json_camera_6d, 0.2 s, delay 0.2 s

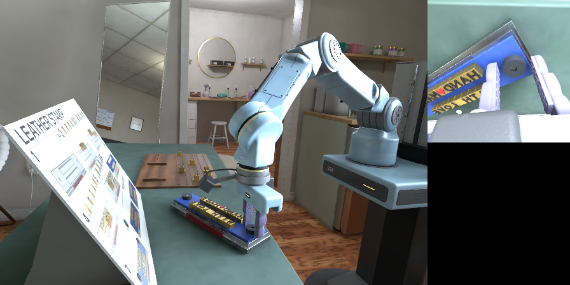R 72 161 552, -4 97 22, 38 22 -90, 35. Base. Camera 312, 4 -98 -21
{"arm": {"position": [0.072, 0.161, 0.552], "rotation": [0.922, -0.052, 0.383, 0.385, 0.217, -0.897], "gripper": 0.035}, "base": [0.000, 0.000, 0.000]}

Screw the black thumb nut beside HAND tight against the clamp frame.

{"arm": {"position": [0.074, 0.162, 0.548], "rotation": [0.922, -0.052, 0.383, 0.385, 0.216, -0.897], "gripper": 0.000}, "base": [0.000, 0.000, 0.000]}
